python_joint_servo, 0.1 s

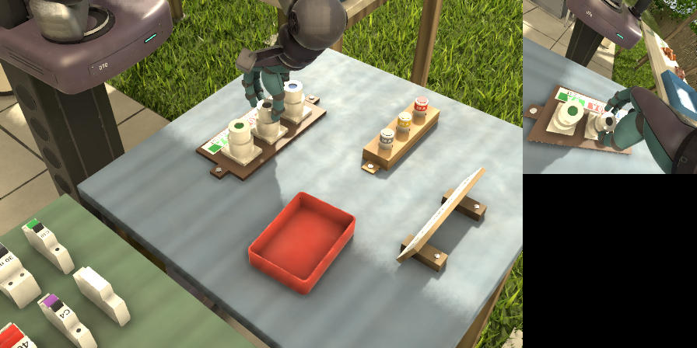R joints -47 68 -71 87 56 109 165, 455 73 66, 0 -2 -100, -95 31 -1, 39, tips 15 20 124, 24 74 125, 6 74 125, -10 40 66, -22 39 60. Torso joints 683. Camera 937 -513 659, -46 54 -71, 79 62 -5
arm.servo_j([-0.816, 1.182, -1.244, 1.513, 0.977, 1.906, 2.886])
arm.gripper.move(0.039)
arm.move_thumb(0.015, 0.020, 0.124)
arm.move_index(0.024, 0.074, 0.125)
arm.move_middle(0.006, 0.074, 0.125)
arm.move_ring(-0.010, 0.040, 0.066)
arm.move_little(-0.022, 0.039, 0.060)
torso.move(0.683)

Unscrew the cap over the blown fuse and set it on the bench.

arm.servo_j([-0.802, 1.184, -1.229, 1.512, 0.984, 1.904, 2.885])
arm.gripper.move(0.031)
arm.move_thumb(0.015, 0.024, 0.124)
arm.move_index(0.024, 0.069, 0.125)
arm.move_middle(0.006, 0.069, 0.125)
arm.move_little(-0.021, 0.039, 0.060)
